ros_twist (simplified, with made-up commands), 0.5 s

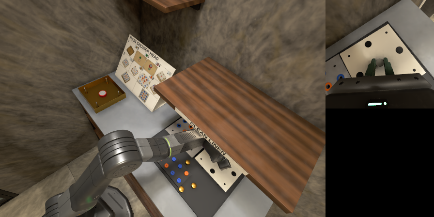R 658 -398 57, 39 -33 -86, -64 -76 0, 23. Base. Camera 216 -278 803, 52 32 -79, 63 -77 10

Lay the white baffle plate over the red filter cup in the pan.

twist: {linear: {x: -0.057, y: 0.214, z: 0.018}, angular: {x: -0.01, y: 0.01, z: 0.03}}
gripper: {position: 0.000}
cmd_vel: {linear: {x: 0.000, y: 0.000}, angular: {z: 0.000}}
